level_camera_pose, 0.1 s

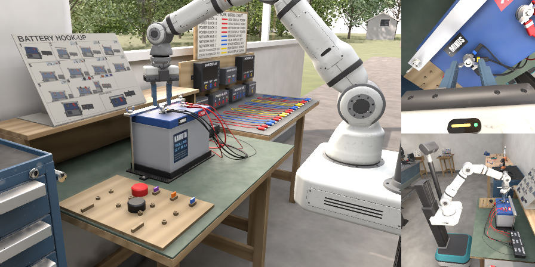R -130 242 1142, 0 100 0, 93 0 36, 37. Base. Camera 487, 0 30 96, 100 -1 0
R467560536500600500593500536037 B500500500

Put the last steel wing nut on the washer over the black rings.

R467561536500600500599500489031
